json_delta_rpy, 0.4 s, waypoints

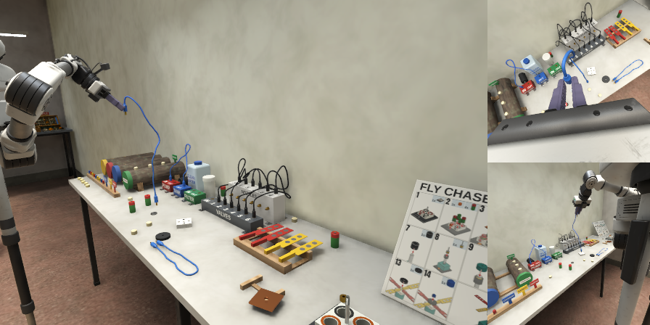R 595 46 466, 70 -8 -71, -10 -99 0, 13. Base. Camera 596 -1283 504, 34 91 -22, 93 -36 -4

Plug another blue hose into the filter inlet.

{"arm": {"position": {"x": 0.8, "y": -1.0, "z": -0.4}, "rotation": {"roll": 0.1, "pitch": 0.0, "yaw": 0.0}, "grip": 0.00}, "base": {"forward": 0.5, "left": -1.0, "turn_left": 0.0}}
